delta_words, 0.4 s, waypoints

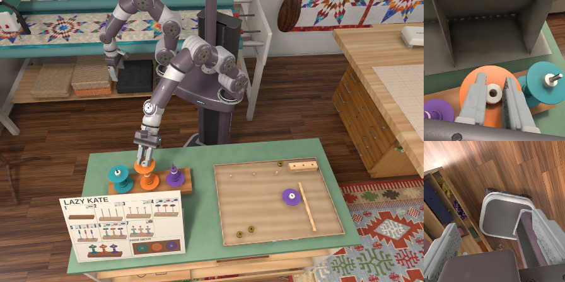R -481 991 1185, 0 100 0, 13 0 99, 94. L -251 951 591, -20 71 -67, -96 -1 28, 23. Base. Camera 2021, 2 80 59, 100 -2 0

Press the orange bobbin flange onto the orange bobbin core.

R right 0 tipaway 0 L down 9 close 22 B500500500
